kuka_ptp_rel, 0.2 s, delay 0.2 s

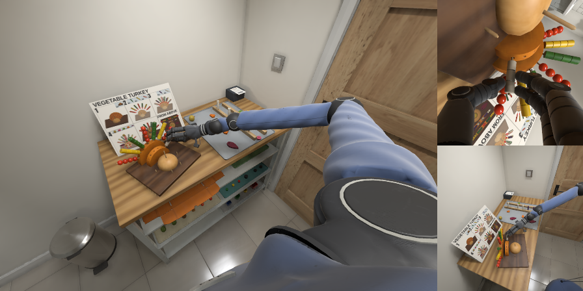R joints 66 64 -88 110 -8 4 40, 821 -167 88, 52 78 -34, -24 52 82, 16, tips 0 -20 176, 15 18 178, -15 19 178. Torso joints 705. Base. Camera 126 -50 665, 62 -37 -69, -51 -86 0

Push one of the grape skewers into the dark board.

GRIP(24.3)
